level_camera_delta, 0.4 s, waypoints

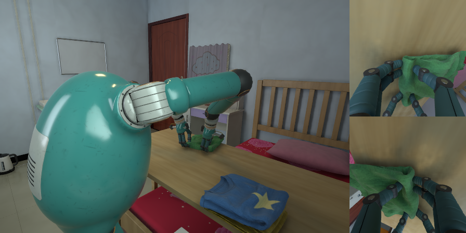R 184 430 1021, -1 93 37, -53 31 -79, 19, tips 0 -19 146, 12 17 146, -12 18 147. L 82 430 1079, 33 93 15, 48 -30 83, 20, tips 0 19 145, 12 -18 146, -12 -18 146. Base. Camera 1273, 0 24 97, 100 -1 0

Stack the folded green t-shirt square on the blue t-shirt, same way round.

R502503504500500500481t500508500i500493500m500491500 L502504504500500500480t500493500i500506500m500507500 B500500500
